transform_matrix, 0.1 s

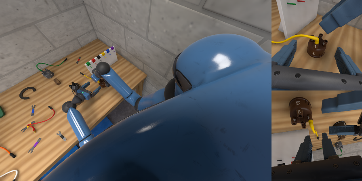R 571 -31 142, 52 28 -81, -35 93 10, 27. L 560 17 92, 47 -82 -33, -87 -50 0, 94. Base. Camera 80 -37 721, 35 -27 -90, -60 -80 0
right matrix: -0.778 -0.348 0.523 0.571 -0.230 0.933 0.278 -0.031 -0.584 0.096 -0.806 0.142; gripper: 0.027
left matrix: 0.165 -0.868 0.469 0.560 -0.287 -0.497 -0.819 0.017 0.943 0.001 -0.331 0.092; gripper: 0.094
base: 0.000 0.000 0.000

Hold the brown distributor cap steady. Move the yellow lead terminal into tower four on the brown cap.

right matrix: -0.749 -0.350 0.562 0.566 -0.278 0.937 0.213 -0.037 -0.601 0.003 -0.799 0.136
left matrix: 0.170 -0.861 0.479 0.556 -0.294 -0.508 -0.810 0.006 0.941 -0.003 -0.340 0.086
base: 0.000 0.000 -0.001
